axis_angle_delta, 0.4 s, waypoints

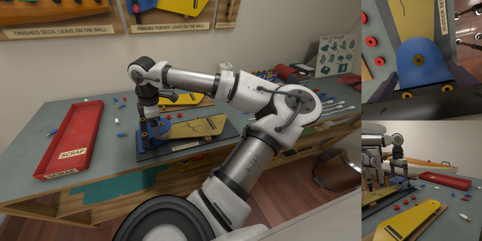R 608 -20 104, 0 0 -100, -100 1 0, 103. Base. Camera 248 -23 474, 68 -20 -71, -29 -96 0

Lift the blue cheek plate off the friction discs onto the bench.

position: -0.9 15.3 0.6; rotation: 0.79 -0.11 -0.60 0.1; gripper: 9.3
base: 0.0 0.0 0.0
